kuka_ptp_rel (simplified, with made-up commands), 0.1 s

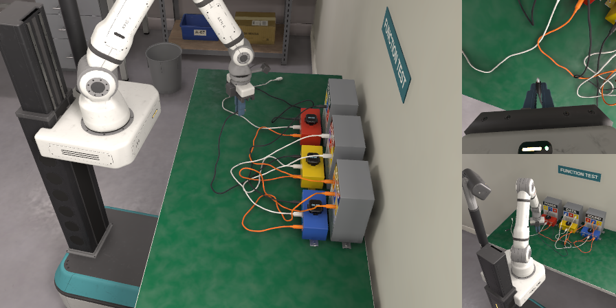R joints -25 28 123 0 29 -15, 449 185 114, -1 0 -100, 64 -77 0, 9. Torso joints 540. Base. Camera 719 -1058 1090, -17 71 -68, 97 23 0

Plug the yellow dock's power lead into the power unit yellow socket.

PTP_REL {A1 -0.68, A2 1.65, A3 -4.30, A4 -0.35, A5 2.82, A6 4.93}
GRIP(0.3)
